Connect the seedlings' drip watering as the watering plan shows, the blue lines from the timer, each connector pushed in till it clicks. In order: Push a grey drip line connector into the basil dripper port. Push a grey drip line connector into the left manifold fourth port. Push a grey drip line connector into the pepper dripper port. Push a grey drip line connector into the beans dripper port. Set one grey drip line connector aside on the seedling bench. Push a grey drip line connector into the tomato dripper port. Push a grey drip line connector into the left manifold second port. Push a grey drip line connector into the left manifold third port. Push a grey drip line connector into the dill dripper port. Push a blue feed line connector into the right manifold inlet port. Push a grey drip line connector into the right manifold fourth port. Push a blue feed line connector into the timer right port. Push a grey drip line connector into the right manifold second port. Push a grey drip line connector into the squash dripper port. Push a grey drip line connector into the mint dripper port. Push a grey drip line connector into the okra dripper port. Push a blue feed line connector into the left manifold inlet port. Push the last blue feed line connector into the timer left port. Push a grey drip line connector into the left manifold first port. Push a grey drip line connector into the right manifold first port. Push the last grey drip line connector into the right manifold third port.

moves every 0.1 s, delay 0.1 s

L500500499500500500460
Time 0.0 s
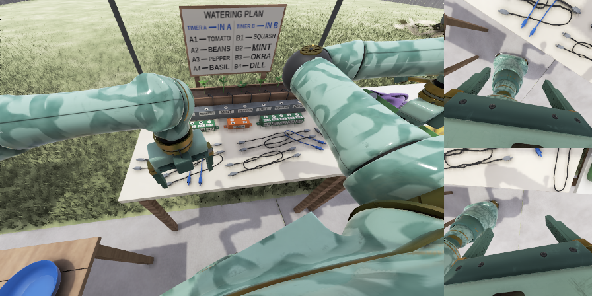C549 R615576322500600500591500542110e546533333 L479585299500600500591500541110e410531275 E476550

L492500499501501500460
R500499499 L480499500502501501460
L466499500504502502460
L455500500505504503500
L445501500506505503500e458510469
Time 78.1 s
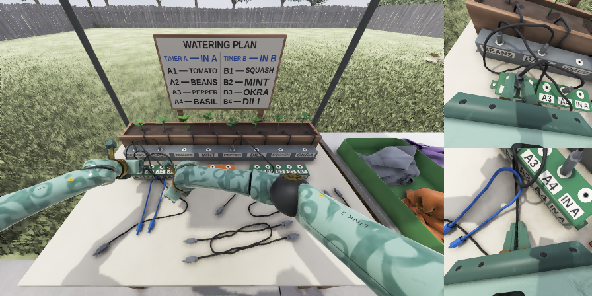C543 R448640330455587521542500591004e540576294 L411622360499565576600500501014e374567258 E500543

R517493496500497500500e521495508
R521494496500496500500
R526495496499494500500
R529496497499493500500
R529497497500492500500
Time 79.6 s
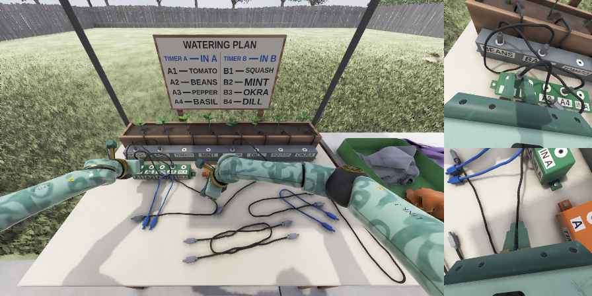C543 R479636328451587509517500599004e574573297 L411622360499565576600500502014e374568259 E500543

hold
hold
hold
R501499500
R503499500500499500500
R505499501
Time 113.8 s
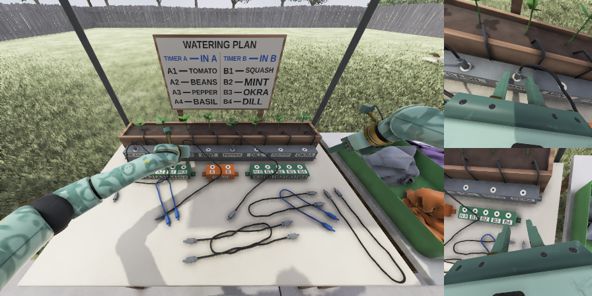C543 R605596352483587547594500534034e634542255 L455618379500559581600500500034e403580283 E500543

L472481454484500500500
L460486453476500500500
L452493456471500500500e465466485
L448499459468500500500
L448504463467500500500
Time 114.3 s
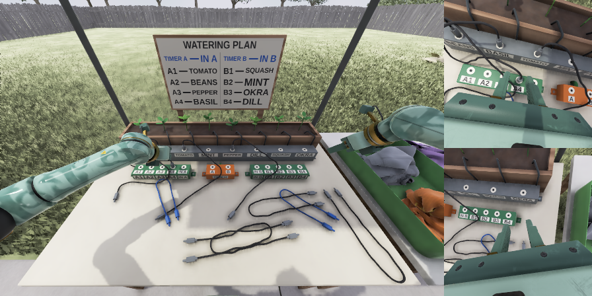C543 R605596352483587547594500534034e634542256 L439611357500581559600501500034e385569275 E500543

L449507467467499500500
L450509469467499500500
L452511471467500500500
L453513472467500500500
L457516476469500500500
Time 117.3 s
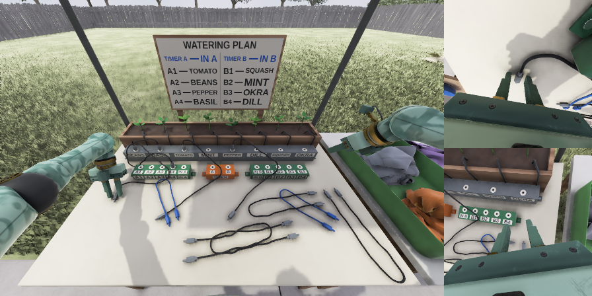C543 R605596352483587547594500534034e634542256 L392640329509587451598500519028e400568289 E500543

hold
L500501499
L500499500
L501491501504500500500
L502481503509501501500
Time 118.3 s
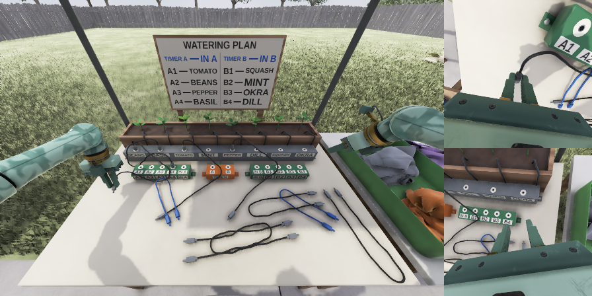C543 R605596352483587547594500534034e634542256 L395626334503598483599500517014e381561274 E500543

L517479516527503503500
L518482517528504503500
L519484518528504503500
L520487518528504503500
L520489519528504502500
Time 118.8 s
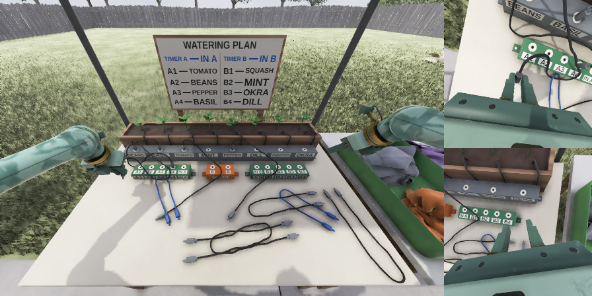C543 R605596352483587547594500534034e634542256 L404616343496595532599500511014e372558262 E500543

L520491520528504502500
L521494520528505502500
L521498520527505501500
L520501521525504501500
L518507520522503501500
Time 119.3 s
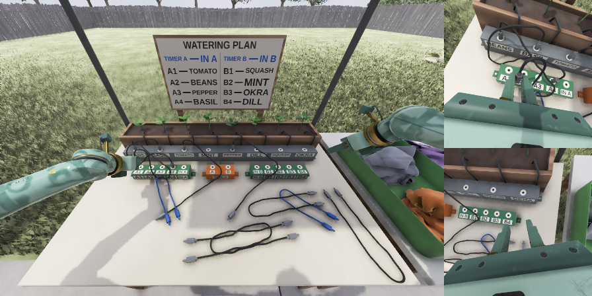C543 R605596352483587547594500534034e634542256 L415613353498569572600499503014e371563257 E500543

L514512518518502500500
L509515514512502500500
L504515510506501500500
L501510505
hold
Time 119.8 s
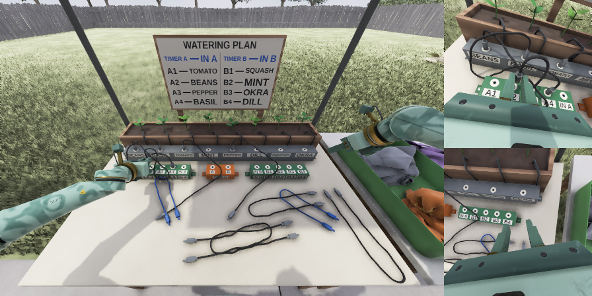C543 R605596352483587547594500534034e634542256 L421619361501551586600499500014e376574257 E500543

hold
hold
L498506502500499501500
L497511504
L498514504500499501500e505506504
L499514502e504505503
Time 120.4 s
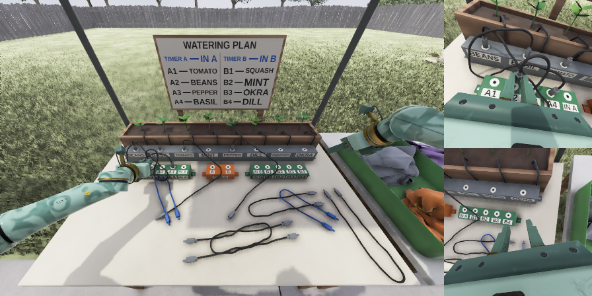C543 R605596352483587547594500534034e634542256 L420622362499551586600500501014e378576258 E500543

L500513500e504506502
L500512499e503506500
L500511499e503505500
L500513499e503504501
hold
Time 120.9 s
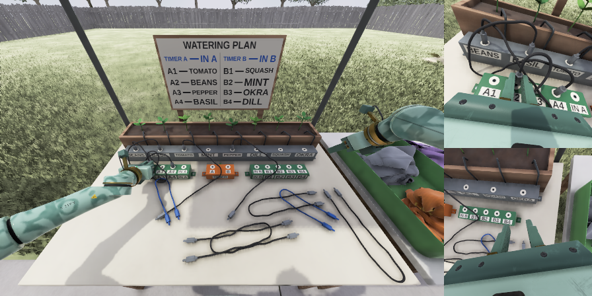C543 R605596352483586547594500534034e634542256 L420625363499549587600501501014e379578259 E500543

hold
hold
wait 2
L500510499
L500508499
L500506499
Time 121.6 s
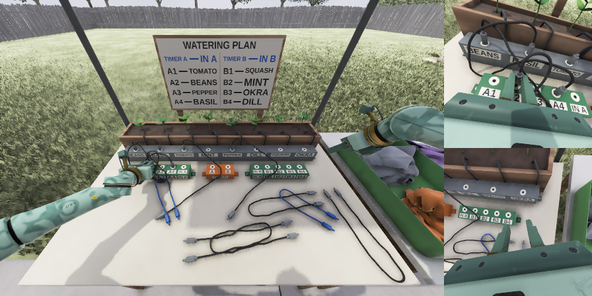C543 R605596352483586547594500534034e634542256 L420625363498548588600501501014e379578259 E500543

L501506498
L501505497
L500504497
L499504497
hold
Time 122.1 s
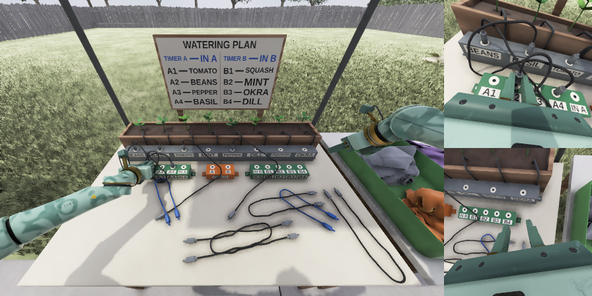C543 R605596352483587547594500534034e634542256 L420625362499549587600500501014e379578258 E500543

L499504498
L498504499
hold
L499504500
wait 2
L500504501
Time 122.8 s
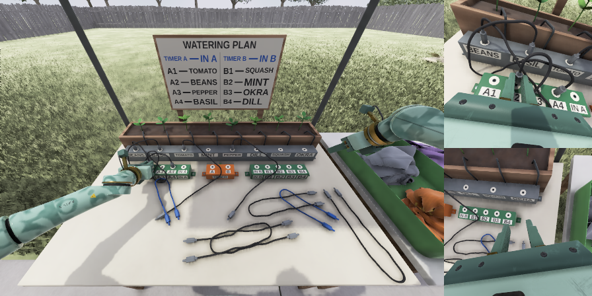C543 R605596352483587547594500534034e634542256 L420625363499550587600500501014e379577259 E500543

L501504500
hold
L502504498
hold
L502504497
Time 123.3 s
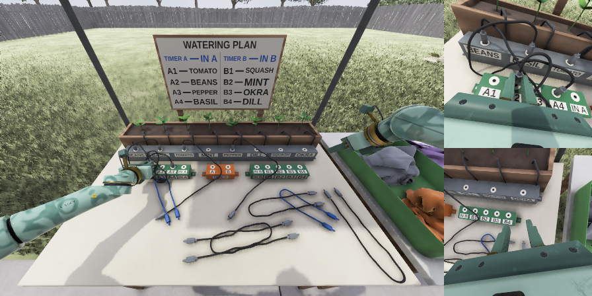C543 R605596352483587547594500534034e634542256 L420625363498550587600501502014e379578259 E500543

L502504496
hold
L501504497
hold
L500503498499499500500
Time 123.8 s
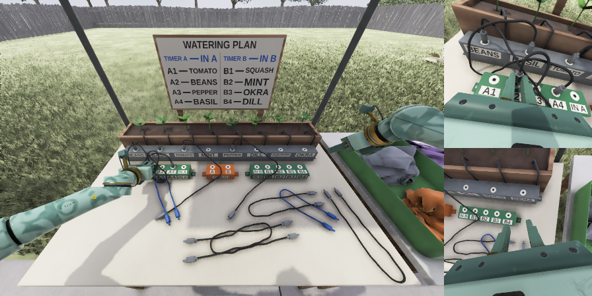C543 R605596352483587547594500534034e634542256 L420625362498550587600501502013e379578258 E500543

L500504499
L499504499498498499500
hold
hold
L498504499
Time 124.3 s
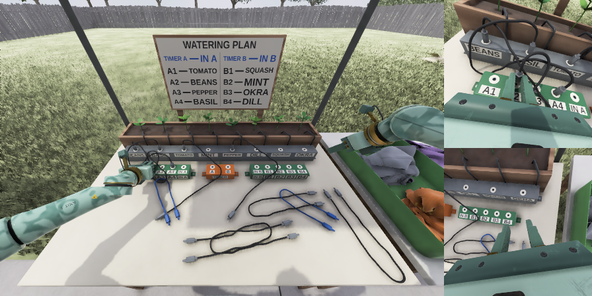C543 R605596352483587547594500534034e634542256 L420625362497550587600500504013e379578258 E500543

L496504499
hold
L495504500499499501500
L495504501
L495504502
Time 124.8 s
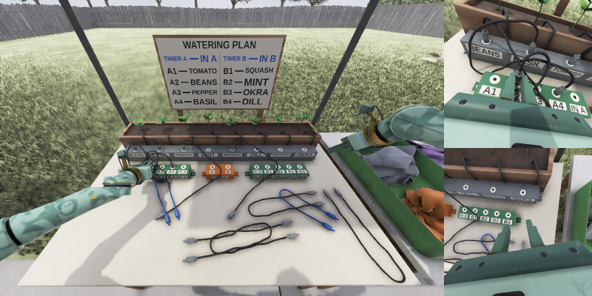C543 R605596352483587547594500534034e634542256 L419625362497549587600499503013e379578258 E500543

L496503503
hold
L499503503
L501503503
L502503502
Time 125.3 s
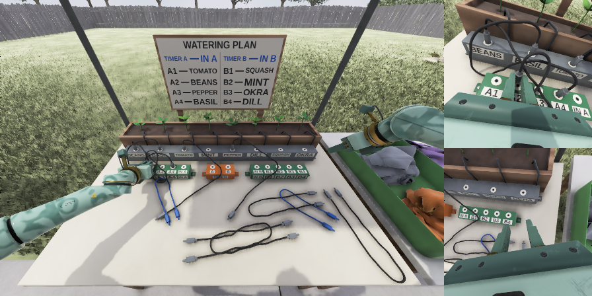C543 R605596352483587547594500534034e634542256 L418625363496550587600500504013e379578259 E500543

L503504501
L504503501
L505503500
L505504499
L504504498
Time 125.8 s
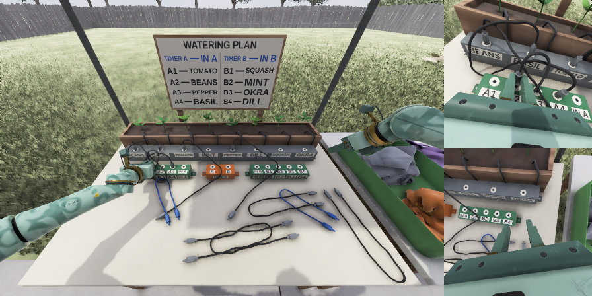C543 R605596352483587547594500534034e634542256 L420625363495550587600501505013e380579259 E500543

L504503497
L504503497
L503504496
L502504496
L501504496
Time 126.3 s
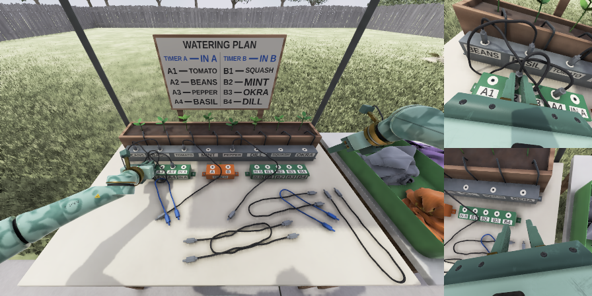C543 R605596352483587547594500534034e634542256 L421625363496549587600501505013e380579259 E500543

L500504496
L500504495
L499504495
L498504495
hold
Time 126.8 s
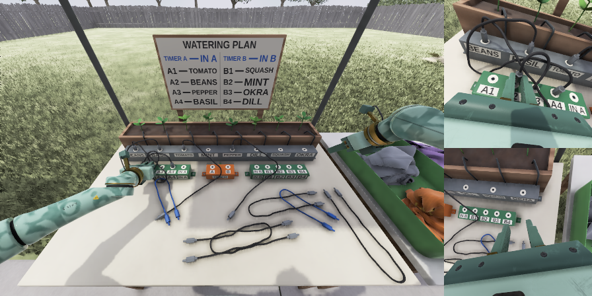C543 R605596352483587547594500534034e634542256 L420626362496549587600500504013e380579258 E500543

L497504498
L496504498
L495504498
L495504499
L494504500
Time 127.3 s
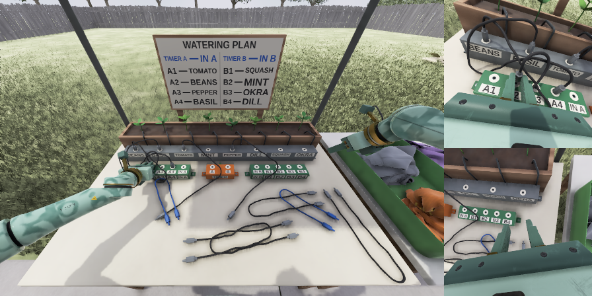C543 R605596352483587547594500534034e634542256 L420626361497549587600499504013e379579258 E500543

hold
L495504500
L496503501
L496503502
L496504502
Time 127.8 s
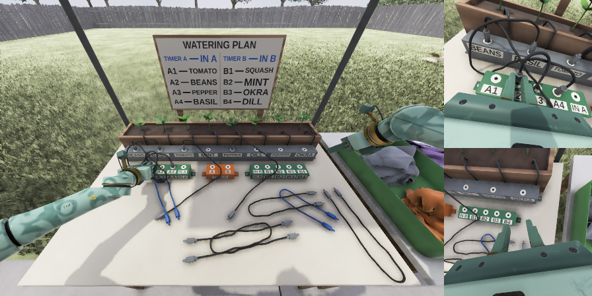C543 R605596352483587547594500534034e634542256 L419626362497550587600500504013e379578258 E500543

L497504502
L498503502
L499503503
L499503503
L499504503
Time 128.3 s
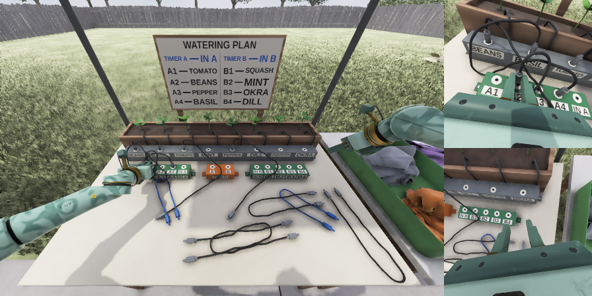C543 R605596352483587547594500534034e634542256 L418626362496550586600500504013e379578258 E500543

hold
L500503502
L501503502
hold
L501504502
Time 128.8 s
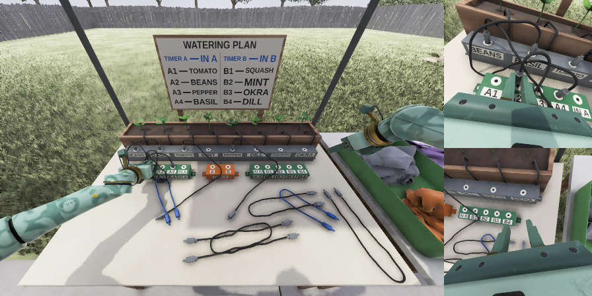C543 R605596352483587547594500534034e634542256 L419626363496550587600500504013e380578259 E500543

L502504501
L502503501
L503503501
L503504501
L504504500
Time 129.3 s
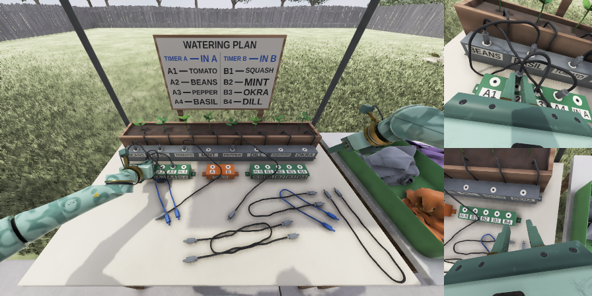C543 R605596352483587547594500534034e634542256 L419626364496550587600501505013e380579259 E500543

hold
L503504498
L504504498
hold
L504504497
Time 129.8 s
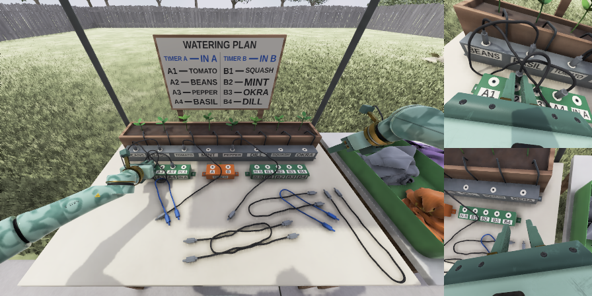C543 R605596352483587547594500534034e634542256 L420626364495549587600501505013e380580259 E500543

L504504497
L504504497
L503504496
hold
L502504496
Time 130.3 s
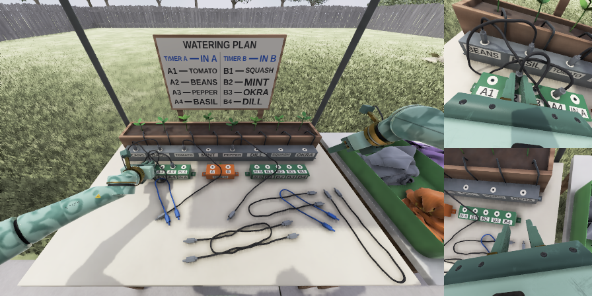C543 R605596352483587547594500534034e634542256 L421626363496549587600501505013e381580259 E500543

hold
L501504496
L500504496
L500504496
L499504496
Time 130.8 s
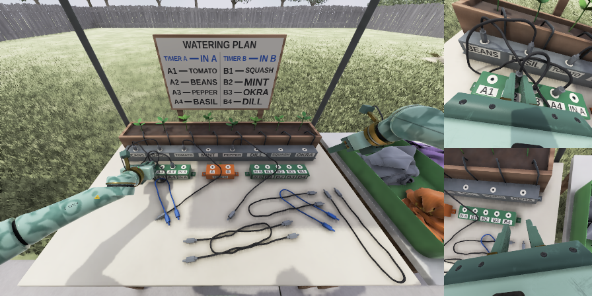C543 R605596352483587547594500534034e634542256 L421626362496549587600500504013e380580258 E500543

L499504495
L498504496
L497504497
L497504497
L496504497
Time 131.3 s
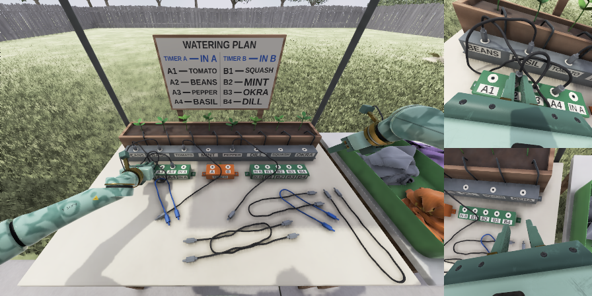C543 R605596352483587547594500534034e634542256 L420626362497549587600500504013e380580258 E500543

L496504497
L495504497
L495504498
L495504499
L496504500
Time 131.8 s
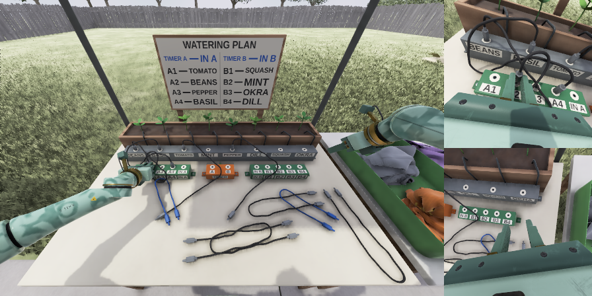C543 R605596352483587547594500534034e634542256 L420626361497550587600500504013e379579257 E500543

L496504500
L495504501
hold
L494504502
L493504503
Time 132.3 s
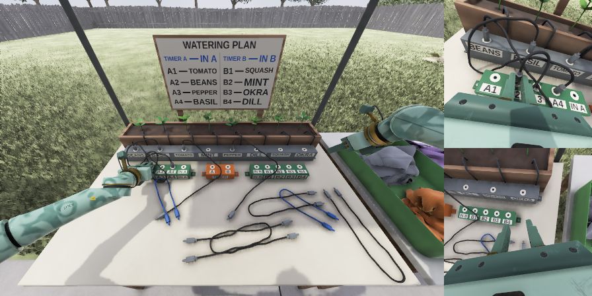C543 R605596352483586547594500534034e634542256 L419626361498550587600499503013e379579257 E500543

L492504503
L492504504
L493504504499499502500
L495504502499500502500
L500504499499502501500
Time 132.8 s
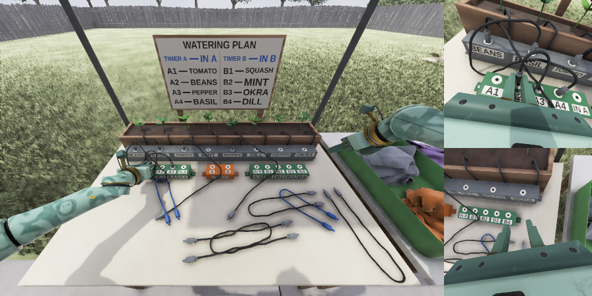C543 R605596352483587547594500534034e634542256 L418626362498550587600500503013e379578258 E500543

L501504498499502501500
L501503498
L501503498498501500500
L501504498
L501504499499500500500
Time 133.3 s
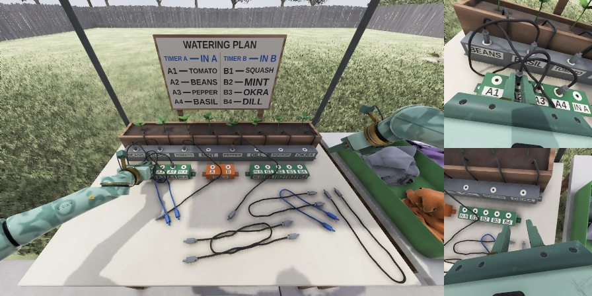C543 R605596352483587547594500534034e634542256 L418626362499550587600501501013e378578257 E500543

L500504499
hold
L500504501
L499504502
hold
L499503503
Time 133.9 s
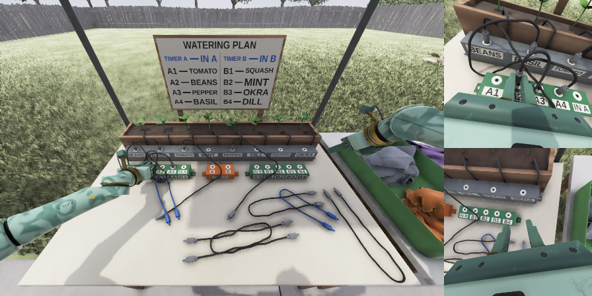C543 R605596352483586547594500534034e634542256 L418626362499550587600501501013e378578258 E500543

L498503505
L499503505
L499504503
L500504501
L501504500
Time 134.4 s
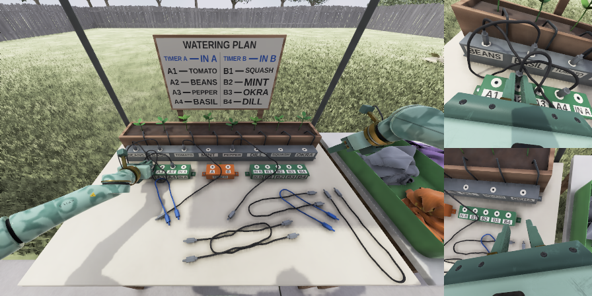C543 R605596352483587547594500534034e634542256 L418626364499550587600501501013e379578258 E500543

hold
L501503501
L503504501
hold
L504504500
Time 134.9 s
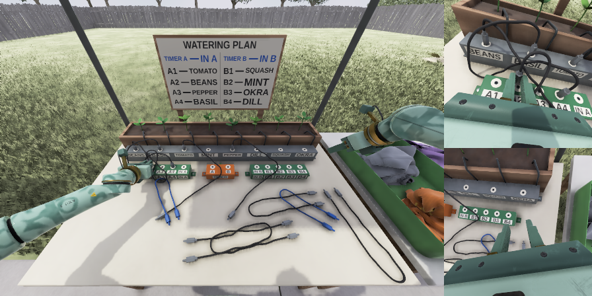C543 R605596352483587547594500534034e634542256 L418626364498550587600501501013e379578259 E500543

L504503500
L504504500
L505504499
hold
L504503498
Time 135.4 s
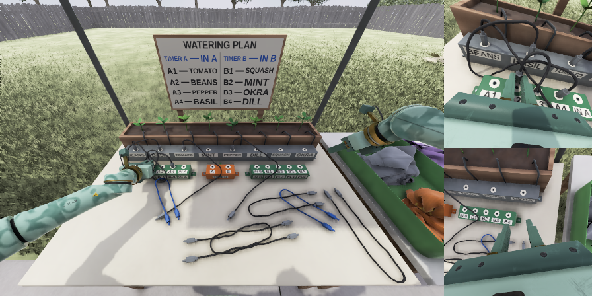C543 R605596352483587547594500534034e634542256 L419626364498549587600502501013e380579259 E500543

L503504498
L503504497
hold
hold
L502504497
